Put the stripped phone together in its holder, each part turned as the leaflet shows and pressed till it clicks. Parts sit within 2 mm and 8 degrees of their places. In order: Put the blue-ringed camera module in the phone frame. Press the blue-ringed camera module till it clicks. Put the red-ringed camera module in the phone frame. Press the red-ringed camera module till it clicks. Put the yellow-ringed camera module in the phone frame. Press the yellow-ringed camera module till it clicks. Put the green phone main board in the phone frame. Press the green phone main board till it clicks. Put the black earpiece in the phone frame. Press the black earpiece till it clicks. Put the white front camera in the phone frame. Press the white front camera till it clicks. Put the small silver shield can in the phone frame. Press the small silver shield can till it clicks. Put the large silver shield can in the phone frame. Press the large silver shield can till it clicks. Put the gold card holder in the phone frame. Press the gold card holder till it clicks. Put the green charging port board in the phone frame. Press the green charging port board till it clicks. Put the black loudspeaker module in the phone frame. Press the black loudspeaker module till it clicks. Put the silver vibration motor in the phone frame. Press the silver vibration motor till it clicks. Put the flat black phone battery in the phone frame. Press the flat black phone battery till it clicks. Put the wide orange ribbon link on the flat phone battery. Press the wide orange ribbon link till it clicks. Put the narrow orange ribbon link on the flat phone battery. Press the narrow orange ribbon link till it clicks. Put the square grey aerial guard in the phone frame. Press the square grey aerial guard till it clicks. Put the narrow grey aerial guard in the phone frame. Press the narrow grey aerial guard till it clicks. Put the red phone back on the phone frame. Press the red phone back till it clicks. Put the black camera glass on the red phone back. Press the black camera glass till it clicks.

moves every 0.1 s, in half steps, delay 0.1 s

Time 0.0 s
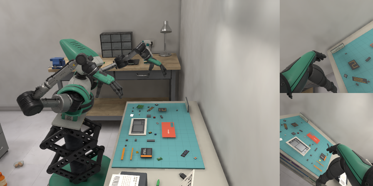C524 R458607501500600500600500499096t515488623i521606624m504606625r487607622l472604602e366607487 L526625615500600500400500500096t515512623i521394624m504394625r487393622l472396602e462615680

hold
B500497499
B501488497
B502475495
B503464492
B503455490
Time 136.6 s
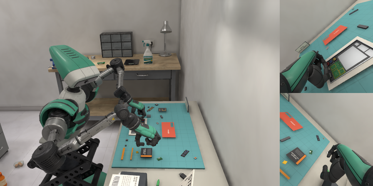C524 R503650450500600500600500510016t517525606i517569607m506543574r490540566l478539560e406635422 L495679561508600499401508511000t517460606i520450607m507455563r490457556l478458551e456613648

L508490498500510502500
L517480494500520502500t501497498i500502498m500500501r500501501l500500501
L527480492500532502500t500505500i499492500m499501505r499500503l500501504e487498513
L536486487501546504500t500513500i498483500m499500506r500502505l501502507e489504513
L543492484501554504500t500513501i498483501m500501505r500502508l500502504e495512512
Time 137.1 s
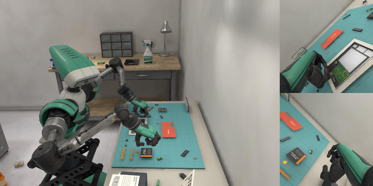C524 R503650450500600500600500510016t517525606i517569607m506543574r490540566l478539560e406635422 L500675559505600498406505534001t517465606i519442607m506456567r490458559l478460555e454613650

L546496485500556502500t499510501m500502505e501514504
R500500500 L546498485500556502500t500505500m500500505r500501504l500500502
L545498483502556501500m500500504
L547502483502556501500m500499502r500500501
L547504483503556503500l500500501
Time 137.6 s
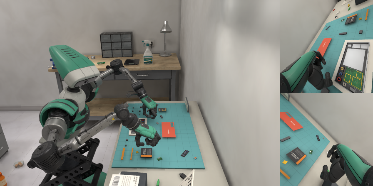C524 R503650450500600500600500510016t517525606i517569607m506543574r490540566l478539560e406635422 L513675554502600499436502577017t517475606i517431608m506457574r490460566l478460558e457617648

L541506484502552501500
L536506485500546500500
L528508489500538500500
L521512493502528500500l501501501
L511512495502516500500
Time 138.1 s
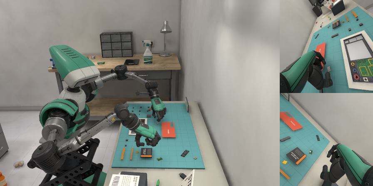C524 R503650450500600500600500510016t517525606i517569607m506543574r490540566l478539560e406635422 L522677551500600500470500595017t517475606i517431608m506456574r490460566l478461559e465625640

L505510497
L502506500e503498495
Le500492498
hold
L500500500
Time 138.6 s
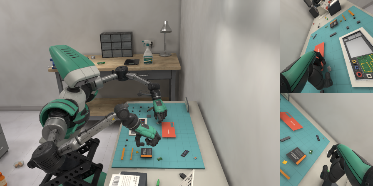C524 R503650450500600500600500510016t517525606i517569607m506543574r490540566l478539560e406635422 L523678551500600501473499596017t517475606i517431608m506456574r490460566l479461560e465625639

hold
hold
hold
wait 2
L500508498500502500500
L499518494
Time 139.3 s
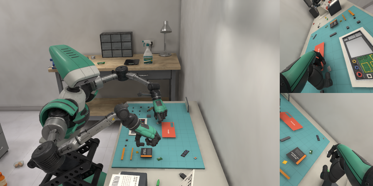C524 R503650450500600500600500510016t517525606i517569607m506543574r490540566l478539560e406635422 L523679551500600501473499596017t517475606i517431608m506456574r490460566l479461560e466626639

L499520496
L500514500
L498508500
L498504500
L500502500
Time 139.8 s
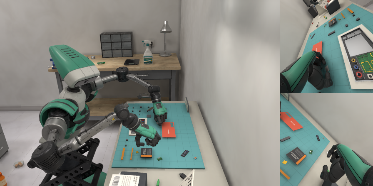C524 R503650450500600500600500510016t517525606i517569607m506543574r490540566l478539560e406635422 L522683550500600501473499596017t517475606i517431608m506456574r490460566l479461560e466627638

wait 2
Lt500498500i500503500
Lt500495500i500505500
Li500505500
Li501505500
Lt500498500i501505500
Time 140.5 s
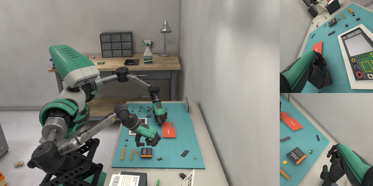C524 R503650450500600500600500510016t517525606i517569607m506543574r490540566l478539560e406635422 L523683550500600501473499596010t517471606i518436608m506456574r490460566l479461560e466627638

Li501505500
Lt500498500i500505500
Lt500500499i500501499
Lt500497498i500503497m500500498r500500498l500499498
Lt501495497i501505496m500500497r500500497l501500497
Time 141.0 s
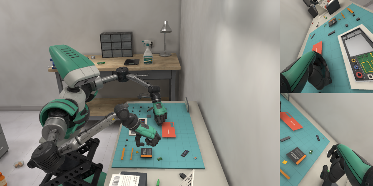C524 R503650450500600500600500510016t517525606i517569607m506543574r490540566l478539560e406635422 L522683550500600501473499596008t517470606i518439608m506456574r490460566l479461560e466627638

Li501506497m500500497r500500497l501500497
Lm500500497r500500497l501500497
Lm500500497r500500497
Lm500500497r500500497l500500498
Lm500500497r500500497l500500498
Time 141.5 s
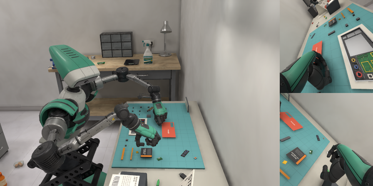C524 R503650450500600500600500510016t517525606i517569607m506543574r490540566l478539560e406635422 L523683550500600501473499596007t518469606i518438608m506456569r490460561l479461555e466627638

hold
L498494500m500500497r500499497l500499498
L498486500500502500500
L492474502500504500500t499496498m500500497
L481466505500508500500m500499498r499499499l500499499
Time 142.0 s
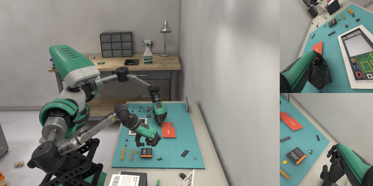C524 R503650450500600500600500510016t517525606i517569607m506543574r490540566l478539560e406635422 L522681550500600501474499597007t518469606i518438608m506456565r490459557l479460552e466627639

L459470508500516500500
L439478510502522501500e484492526
L427488513502526501500t500496497r500499499l500499499e482494529
L426496516502530501500e480496529
L429502513502528501500e482502527
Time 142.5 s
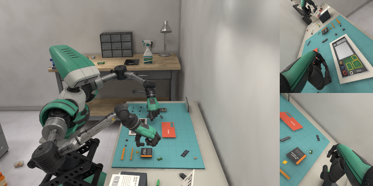C524 R503650450500600500600500510016t517525606i517569607m506543574r490540566l478539560e406635422 L508676553500600502492498600007t518469607i518438608m506455563r490458556l478458551e461625646

L437504511502524501500
L451512510502518501500
L466516506500514502500
L480516503500508502500
L492510502
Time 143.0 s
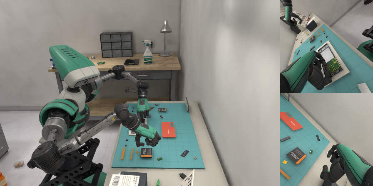C524 R503650450500600500600500510016t517525606i517569607m506543574r490540566l478539560e406635422 L494678555500600503511497599007t518469607i518438608m506455563r490458556l478458551e459627650

L498506500
hold
hold
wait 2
L500502500
L500506500500496498500
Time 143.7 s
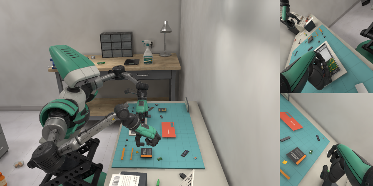C524 R503650450500600500600500510016t517525606i517569607m506543574r490540566l478539560e406635422 L494679555500600503511497599007t518469607i518438608m506455563r490458556l478458551e459627650

L500508500
L500506500
L500504500
L500504500
L500504500
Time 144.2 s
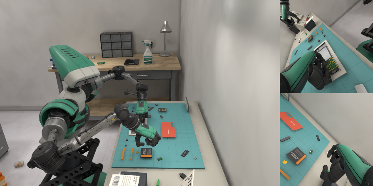C524 R503650450500600500600500510016t517525606i517569607m506543574r490540566l478539560e406635422 L494681555501600503509497600007t518469607i518438608m506455563r490458556l478458551e458628650

L500504500
hold
L500500500
hold
hold
